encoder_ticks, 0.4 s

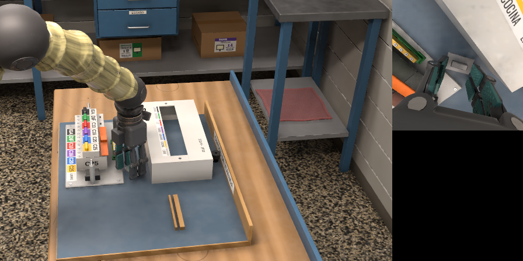R joints 131 26 27 103 -54 -49 27, 748 -211 46, 0 -1 -100, 25 -97 1, 48. Torso joints 605. Camera 259 -1454 1050, 40 73 -55, 89 -46 4
3537,2348,2358,3222,1438,1487,2358,48,605

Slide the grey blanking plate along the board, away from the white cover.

3539,2347,2357,3223,1440,1488,2358,22,604
